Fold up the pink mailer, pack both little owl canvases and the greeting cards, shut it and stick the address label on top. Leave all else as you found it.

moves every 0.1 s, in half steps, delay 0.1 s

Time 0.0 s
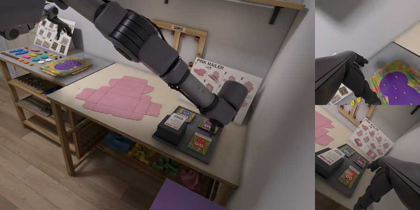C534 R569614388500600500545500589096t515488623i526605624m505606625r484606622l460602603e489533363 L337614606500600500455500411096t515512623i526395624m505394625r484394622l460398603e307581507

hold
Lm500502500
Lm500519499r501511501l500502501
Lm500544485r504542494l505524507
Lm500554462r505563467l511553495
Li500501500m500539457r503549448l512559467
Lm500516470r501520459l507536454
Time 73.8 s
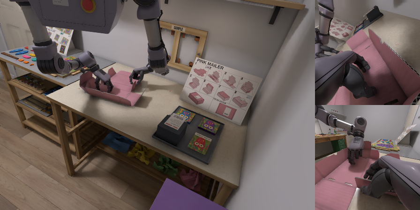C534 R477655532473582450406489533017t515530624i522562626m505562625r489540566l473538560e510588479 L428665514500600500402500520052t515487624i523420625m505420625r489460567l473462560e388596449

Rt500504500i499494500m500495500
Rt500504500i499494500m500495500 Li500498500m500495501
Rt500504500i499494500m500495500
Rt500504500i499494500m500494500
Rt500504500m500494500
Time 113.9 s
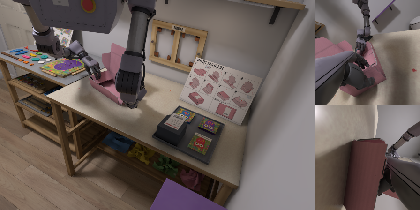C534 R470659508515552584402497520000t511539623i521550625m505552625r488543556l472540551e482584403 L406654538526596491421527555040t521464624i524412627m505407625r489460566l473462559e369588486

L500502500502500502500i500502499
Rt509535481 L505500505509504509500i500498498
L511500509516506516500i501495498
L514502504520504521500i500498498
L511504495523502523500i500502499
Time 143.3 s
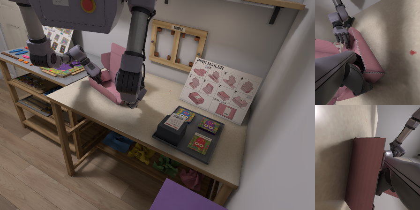C534 R469659509514552584402497519000t512539624i521550625m505553625r488543556l472540551e482584403 L410663538515591538420489559036t512473623i523420626m505423628r488456555l472459551e373596462

L501522490492500497500
L501520492485500488500
L499516492478500479500
L497514494473498472500m500507497
L492514497473498470500i500504499m500508497
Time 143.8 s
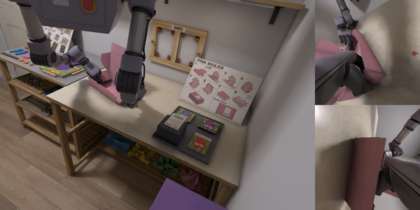C534 R469659509514552584402497519000t512539624i521550625m505553625r488543556l472540551e482584403 L411662537525592530420502560040t512477624i523421626m505423628r488456555l472459551e371595466

L492518497479498477500
L492522499484500486500
L492526499
L492528499m500509497
hold
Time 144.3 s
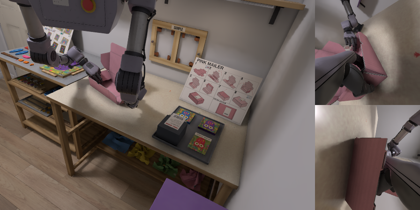C534 R469659509514552584402497518000t512539624i521550625m505553625r488543556l472540551e482584403 L411662537530591528421508560043t512479624i523420626m505422628r488456556l472459551e370594468

Li500505499
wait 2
L488524500
L486520502485502488500
L483516504485504488500
L483514504483504488500
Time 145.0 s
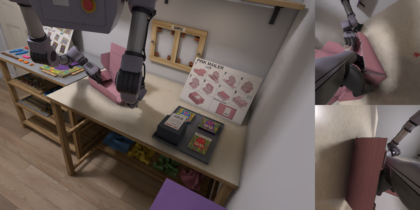C534 R469659508514552584402497518000t511539624i521551626m505554625r488543556l472540551e482584403 L411662537530591528421507561044t512479624i524420625m505421627r488456556l472459551e370594469

L485514504
hold
hold
hold
Lt498510500i501489500m500486500r500500501
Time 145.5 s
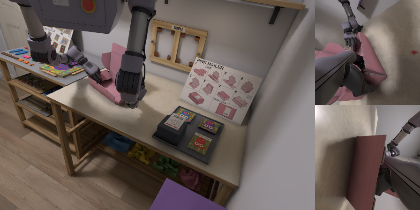C534 R469659508514552584402497518000t511539624i521551626m505554625r488543556l472540551e482584403 L411662538531591526422509562045t512479624i524419625m505420627r488456556l472459551e370594470

Lt497519499m500484501
Lt497521499i501486499m500484501
Lt498512499i501492500m500484499r500500499
Lt500501500m500485498r500500499
Lt501494500i500498500m500489498r500501500
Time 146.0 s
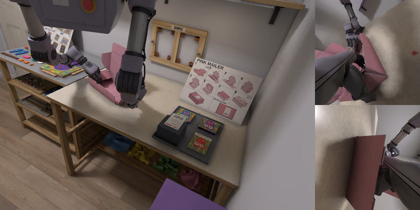C534 R469659508514552584402497518000t512539624i521551626m505554625r488543556l472540551e482584403 L411661538533591524422512562083t509499624i525403625m505397628r488455556l472459551e369594472

Lt501493500i500497500r500500501
Lm500499500
Li500497500
Li500497500
Li500497499
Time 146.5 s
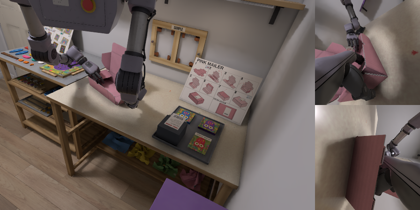C534 R469659508514552584402497518000t512539624i521551626m505554625r488543556l472540551e482584403 L410661538534591523423513562083t510491624i526396624m505390627r488456556l472459551e369593472

Li500496499
L490518497i500496499
R504508499 L492508499492502497500
R500508496498502500500 L494498503490504497500i500497499
R499510496498500500500 L498486504484504502500i500497499
R499510496498496498500 L503474504479504509500
R494510497498494498500 L503470508476506513500
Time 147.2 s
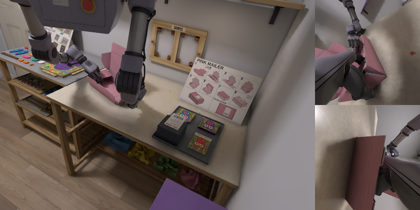C534 R468659508513553584401497517000t512539624i521550625m505552624r488543556l472540551e483584403 L409659538532593515424516563086t510491624i526390623m505390627r488455557l472459551e370592477

R492512497498494500500t507533484m500481489 L494474513474506513500
R488512497500494500500 L486486516476504511500
R489512495500492500500 L483496520483504508500
R489514495498492500500 L486502514489502505500i500501501
R491514495498492500500 L491500511i500503501
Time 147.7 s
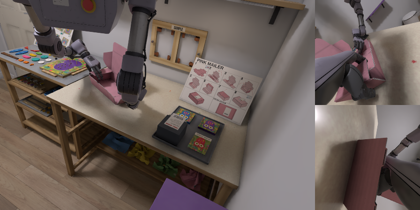C534 R466660508507552585401497510000t511538624i521550625m505550624r488543556l472540551e484585404 L407655541523597496425520563086t510491624i526389622m505390627r488455557l472459551e370586490

L494502501498500502500i500505502
hold
Li500497499
Li501494497
Li501494497
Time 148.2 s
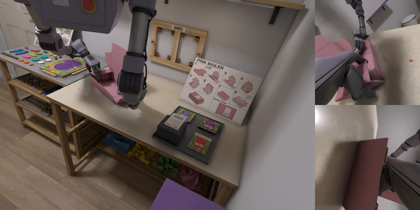C534 R465660508505551586400497508000t511539624i521550625m505550625r488543556l472540551e484585405 L406655542522597495425521562086t510491624i526390623m505390627r488455557l472459551e370586491

Li501494497
Li500501500m500504499
Li500499500m500515502
Lm500515501
Rt508533483m500484489 Lm500513500
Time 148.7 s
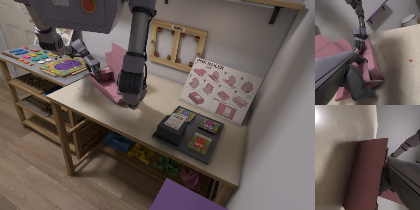C534 R465660507505551586400497508000t511539624i521550625m505550625r488543556l472540551e484585405 L406655542523597495425521562080t510491624i526390623m505403628r488455557l472459551e370586491

Li500498499m500508499
Lm500509499
Lm500511499
Lm500511499
Lm500510498
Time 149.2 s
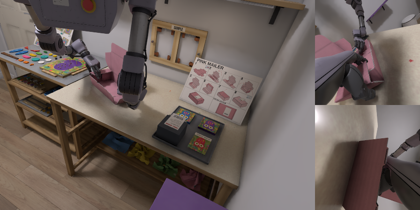C534 R465660507505552586400497508000t511539623i521550625m505551624r488543556l472540551e484585405 L406655542523597495425521562074t510491624i526391623m505414626r488455557l472459551e370586491

Lm500507498
Lm500503498
Lm500498499
Lm500493501
Lm500489502
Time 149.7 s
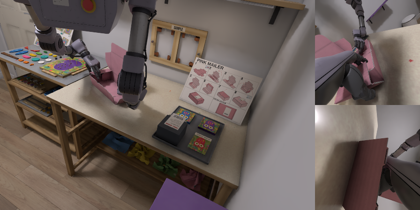C534 R465660507505552586400497508000t512539623i521551626m505550624r488543556l472540551e484585405 L406655542522597495425521562074t510491624i526391623m505413625r488455557l472459551e370586491

Lm500491502
Lm500499501
L500490498t505510501i499515503m500498500r501505509l501503509
L503468494t505514501i499512503m500494500
L505444491i499508501m500494499l501502506
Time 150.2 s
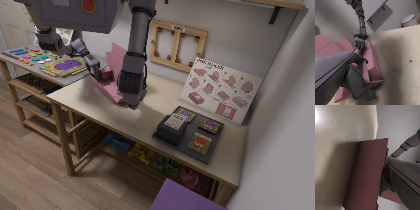C534 R465660507505552585400497508000t512539623i521551626m505550624r488543556l472540551e484585405 L407651541522597495425520562085t514503625i525402626m505404626r489460565l473463559e370587489

L506422487500498500500r500500502l500500502
L504424482498490500500
L502448480498478502500m500499500
Ri498479490m500484490 L503474478496468501500
L505488478494464499500
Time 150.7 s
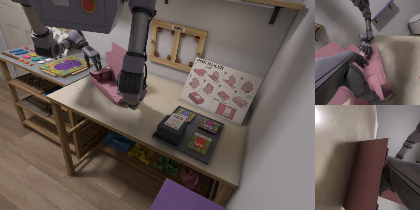C534 R465660507505552585400497508000t512539623i521551626m505550624r488543556l472540551e484585405 L408637538522598497416520551088t515505625i525402625m505401625r489460566l473462560e369592478

L505494478496464500500
L503494478496466501500
L503494478496464501500
L502494480496464501500
L503496478496464501500
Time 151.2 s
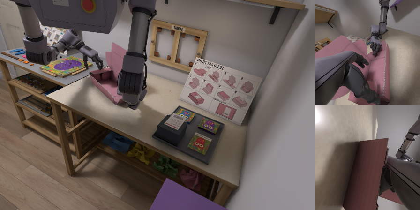C534 R465660507505552585400497508000t512539623i521551626m505550624r488543556l472540551e484585405 L409635532521598501404520517089t515505625i525402625m505401625r489460566l473462560e366595464

L505496478498464502500
L505496478498464502500
L502494480496466501500
L502494480496466501500
L502496482498468502500
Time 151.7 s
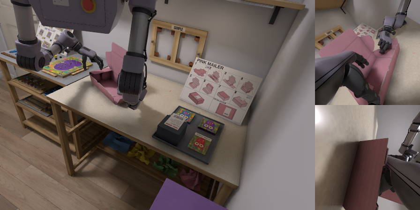C534 R465660507505552585400497508000t512539623i521551626m505550624r488543556l472540551e484585405 L410633527518598504403518485089t515505625i525402625m505401625r489460566l473462560e364596449

L504496482498472502500
L502496486498478502500
L501498490500484500500
hold
hold
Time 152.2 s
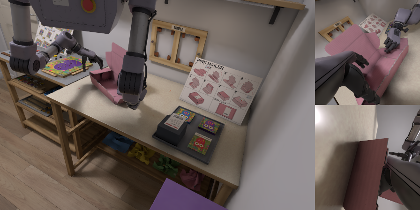C534 R465660507505552585400497508000t512539623i521551626m505550624r488543556l472540551e484585405 L410633524517598506406518471089t515505625i525402625m505401625r489460566l473462560e364596441

Rt506532484i498478489m500485491 L500500500
hold
L502506498496498501500t500498500i500505500m500503500
L507514495492490503500t500496500i499506500m500505500
L515524490489482505500i499506500m500505500
L520534484485476506500t500497500i499506500m500505500
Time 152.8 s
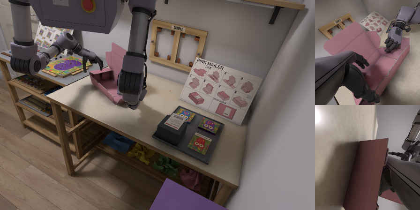C534 R465660507505552585400497508000t511539623i521551626m505551625r488543556l472540551e484585405 L412636523515599502408514464080t515502625i525408625m505406625r489460566l473462560e367596440

L522544483483474506500t500497500i499506500m500505500
L522554483481472506500t500497500i499506500m500505500
L518560486485476506500t500497500i499506500m500505500
L511560493492486503500t500497500i499506500m500505500
L502554496t500497500i499505500m500505500
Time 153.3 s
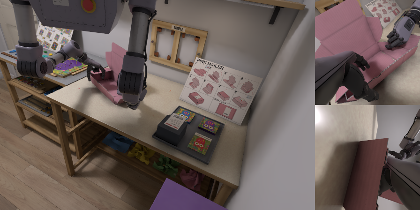C534 R465660507505552585400497508000t511539623i521551626m505551625r488543556l472540551e484585405 L417650520511599491417504444066t515497625i524418625m505414625r489460566l473462560e375596436

L500542498t500497500i500505500m500505500
L500526500t500497500i500505500m500505500
Lt500497500i500505500m500505500
L498502500t500497500i500505500m500505500
L498500498500500502500t500497500i500505500m500505500
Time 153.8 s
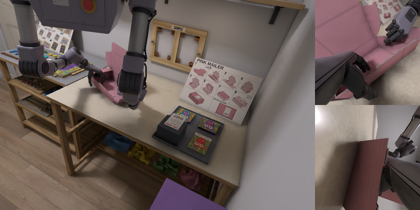C534 R465660507505552585400497508000t511539623i521551626m505551625r488543556l472540551e484585405 L417656520511599491417504444053t515492625i523426625m505422625r489460566l473462560e376596436

Lt500496500i500505500m500505500
Lt500496500i500504500m500505500
Lt500496500i500504500m500505500
Lt499495500i500504500m500505500
Lt499495500i500504500m500505500
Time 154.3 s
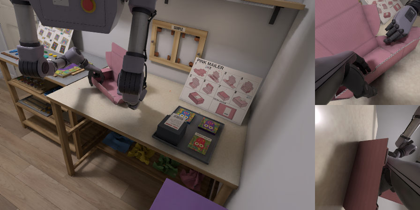C534 R465660507505552585400497508000t511539623i521551626m505551625r488543556l472540551e484585405 L417656519510599490417503444041t515487625i522433625m505430625r489460566l473462560e376596436

Lt500494500i500504500m500505500
Lt500494500i500505500m500505500
Lt500493500i500505500m500505500
Lt500493500i500505500m500505500
Lt500493500i500505500m500505500
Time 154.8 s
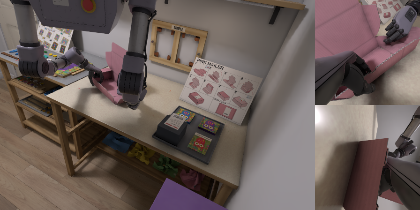C534 R465660507505552585400497508000t511539623i521551626m505551625r488543556l472540551e484585405 L417656519510599490417503444022t515476625i522441625m505438625r489460566l473462560e376596436

Lt500493500i500505500m500505500
Lt500493500i500505500m500505500
Lt500493500i500505500m500505500
Lt500493500i500505500m500505500
Lt500493500i500501500m500506500
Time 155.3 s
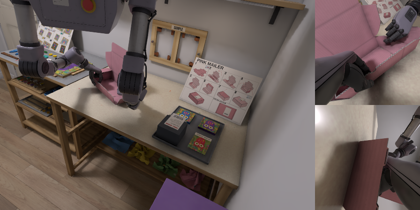C534 R465660507505552586400497508000t511539623i521551626m505551625r488543556l472540551e484585405 L417656519510599491417503444006t515467625i521446626m505446626r489460566l473462560e376596436

L498500500t500493499i500500499
Ri498477489m500486492 Lt500493499
L498500498t500495499i500505499m500503499
L501500494t501489496i499509498m500507496r500499498l500500498
R500510498496502500500 L501500488500498500500t502482493i499512496m500511494r500500497
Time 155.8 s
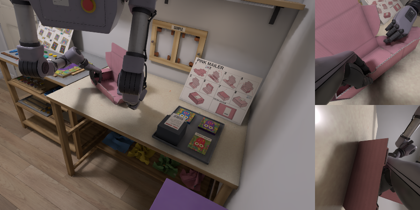C534 R465660507505552585400497508000t511539623i521551626m505551625r488543556l472540551e484585405 L417656519510599491417503444000t515462625i521447626m505448626r489460565l473462559e376596436

L502500480500496500500t503479491i499512495r500500497l500500497
R502508500498502500500 L505502474500496500500r500500497
R504508500498502500500 L508502471500496500500r500500497l500500498
R506510503498504500500 L510500467500496500500i499510496m500508495r500500497l500500498
R506510503498504500500 L514500466500496500500r500499497l500500498
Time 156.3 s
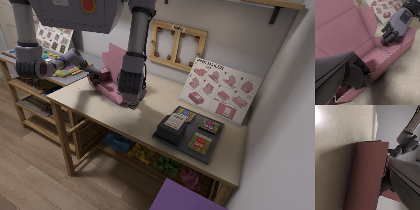C534 R466660508507552585401497511000t511539623i521550626m505551625r488543556l472540551e484585404 L418656513511599491419504441000t515462625i521448626m505451625r489460560l473462556e378595429

R506508503498504500500 L517500464500496500500
R508508503498504500500 L519502460498496500500r500499498l500499498
R508510503498506498500 L521500462500494500500i499511495m500506497r500499498l500499498
R508510503498506498500 L521500464500494500500
R506508501 L521502464500496500500t501479492i499512495m500504498r500499499l500499498
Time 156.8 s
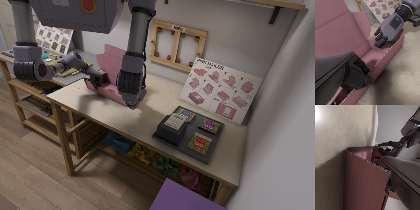C534 R468661509511552585401497515000t511539623i521550625m505551625r488543556l472540551e483585404 L423656503511599492422503437000t516462625i521447626m505452624r488458557l473461553e383591418

R506508501498504500500 L522502470500496500500
R506508503498504500500 L522500472
R504510502498504500500 L519500476500498500500
R504508500 L517500480498498500500
R504508500t508533483i498479489 L514500484t499479491m500502499l500499500
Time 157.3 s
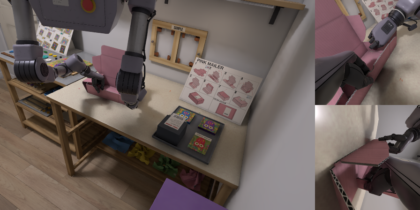C534 R469660509513552585402497517000t511539623i521550625m505551625r488543556l472540551e482585404 L427656497511599492425503435000t517462625i521446626m505453623r488457556l472461551e389587412

R504508500498502500500 L509500489500500500500
L504500497
hold
Lt497479492m500501500
hold
Lt494507500i500496501m500495501
Lt493513501m500496500
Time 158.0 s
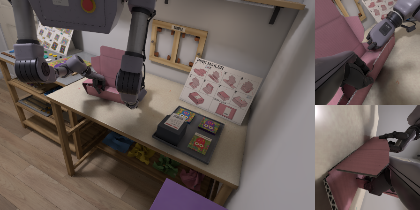C534 R469660509514552585402497518000t511538623i521549625m505551625r488543556l472540551e482585404 L429656495511599492425504434000t517463625i521445626m505453624r488457556l472460551e391587410

Lt493516501i501491502m500493502
Lt495516501i501491502m500492504
L500500500t496516500i501491502m500492504
Lt497516499i501491501m500491503
Lt497514498m500491503
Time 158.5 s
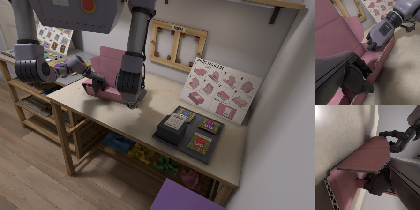C534 R469660509514552585402497518000t511538623i521549625m505551625r488543556l472540551e482585404 L429656495511599492425503434034t508486626i522432629m505442628r488457556l472460551e391587410

Lt498511498i500496500m500491503
Lm500491502
Lt500502499m500491502
Lm500491502
Lm500491501
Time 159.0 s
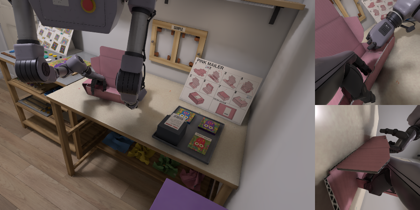C534 R469660509514552585402497518000t511538623i521549625m505551625r488543556l472540551e482585404 L429656495511599492425503435056t506499624i522431629m505425633r488457556l472460551e391587410

Lm500490501
Lm500496499
Lm500496499
Lm500490500
hold
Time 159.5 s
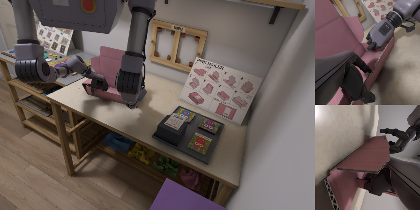C534 R469660509514552585402497518000t511538623i521549625m505551625r488543556l472540551e482585404 L429656495511599492425503435061t506498623i522431629m505414632r488457556l472460551e391587410

Rt509534483 Lm500490500
Lm500490499
Lm500490499
Lm500490498
Lm500490498
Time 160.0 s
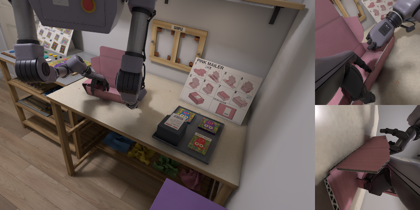C534 R469660509514552585402497518000t511538624i521549625m505551625r488543556l472540551e482585404 L429656495511599492425503435070t506499623i522430629m505397632r488457556l472460551e391587410

Lm500490497
Lm500491497
Lm500491497
Lm500491496
L500488500t509496501i502480497m500524499r500503510l501503508
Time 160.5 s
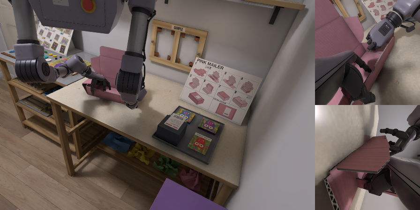C534 R469660509514552585402497518000t511538624i521549625m505551625r488543556l472540551e482585404 L429656495511599492425503435078t506499623i522430629m505382627r488457556l472460551e391587410

L500466500t509499501m500524500
L496444500500498496500t507502501i501487497m500516499
L490426501501494492500i501491498m500503498l500500502
R500510500 L481438504504490484500
L473472507509484477500m500501499
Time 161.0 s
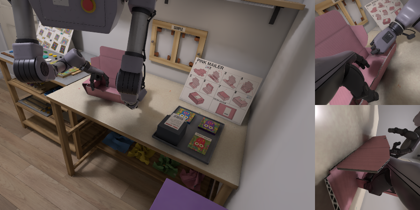C534 R469660509514552585402497518000t511538624i521549625m505551625r488543556l472540551e482585405 L428643496515599494427507432077t515500625i524409626m505405626r489460566l473463559e389585406

L465498508509480473500
L461508507510478471500
Rm500487493 L459510507510478471500
L457512509512478471500
L444516515512482471500
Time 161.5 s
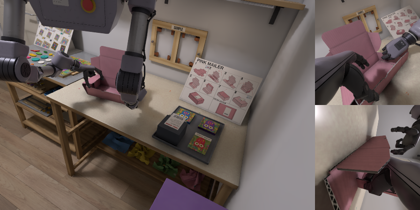C534 R469660509513552585402497518000t511538624i521549625m505551625r488543556l472540551e482585405 L419642498539592507444530423078t515500625i525407626m505406625r489460566l473463559e374583403

L429524521511490475500
L424524527512496481500
L435520524510500487500
L456514517507500493500
L481508510
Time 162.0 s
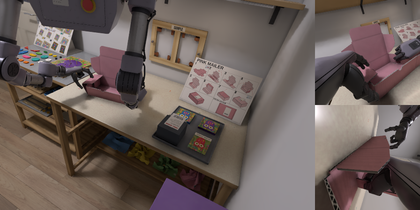C534 R469660509514552585402497518000t511538624i521549625m505551625r488543556l472540551e482585404 L403646504555581517456546423078t515500625i525407626m505406625r489460566l473463559e362585408

hold
Rt510535482 L500500500
hold
Li501495500m500486499
Li502485496m500485498
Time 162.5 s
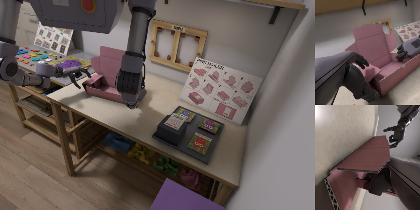C534 R469660509514552585402497518000t511538624i521549625m505551625r488543556l472540551e482585404 L402647504555581518456547423079t515500625i525407626m505405625r489460566l473463559e362585408

Li502485496m500484498
Li502485495m500485496
Li502486494m500485495
Li502486493m500485494
Li501488493m500487494
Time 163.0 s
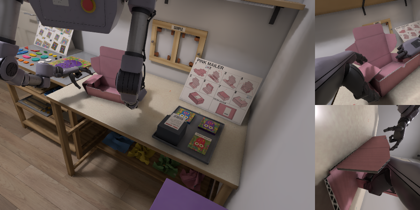C534 R469660509514552585402497518000t511538624i521549625m505551625r488543556l472540551e482585404 L402647504555581518456547423096t515500625i527383618m505378620r489460566l473463559e362585408

Li501490493m500490496
Li501492494m500493497
Li501491493m500495498
Li501491493m500495498
Lm500495498
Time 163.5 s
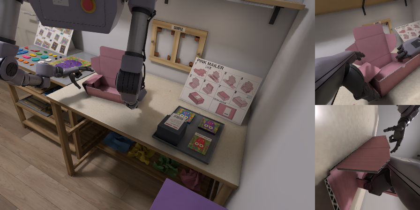C534 R469660509514552585402497518000t511538624i521549625m505551625r488543556l472540551e482585404 L402647504555581518456547423096t515500625i529366607m505364614r489460566l473463559e362585408

Li500496496m500495498
L502508500m500495497
L502522498m500495497
L504534499m500496497
L504542499
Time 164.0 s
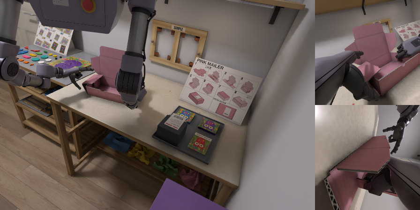C534 R469660509514552585402497518000t511538624i521549625m505551625r488543556l472540551e482585404 L402651504555581518456547423096t515500625i530361602m505354609r489460566l473463559e364586410

L504540500
L504534499
L508522499
L515510496
L519502494500500502500
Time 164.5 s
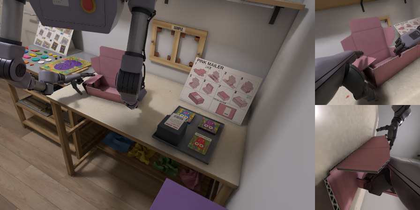C534 R469660509514552585402497518000t511538624i521549625m505551625r488543556l472540551e482585404 L404658504556581518456547423096t515500625i530361602m505353608r489460566l473463559e368589413

L519498492500500504500
L521496493495498507500
L521494493493496511500
L521492495492496513500
L523494493492496515500
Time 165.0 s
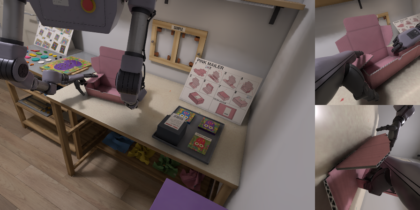C534 R469661509514552585402497518000t511538624i521549625m505551625r488543556l472540551e482585405 L409657502549586516455540420096t515500625i530361602m505353608r489460566l473463559e371587409

L521496495494496515500
L517498494494496517500
L513500496494498515500
L508500497494498513500m500501502
L506502497495500509500m500503503
